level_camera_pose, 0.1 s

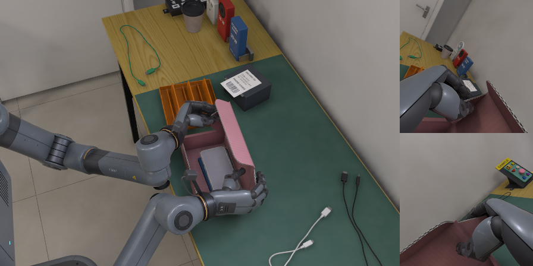R 123 937 589, 39 31 87, 91 0 -41, 26, tips 17 26 124, 25 68 125, 6 69 125, -15 69 121. L 44 933 777, 92 30 25, 26 0 -97, 0, tips 17 -39 123, 24 -55 124, 6 -54 124, -13 -53 120. Base. Camera 1861, 0 79 61, 100 0 0
R531734397539531587591500459026t500500500i500500500m500500500r500500500 L511733444592530525526500403000t500500500i500500500m500500500r500500500 B500500500

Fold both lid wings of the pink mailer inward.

R529735397539531587591500459025i500499500m500498500r500498500 L509734443592530525526500404000t501492497i500504499m500505498r500501500
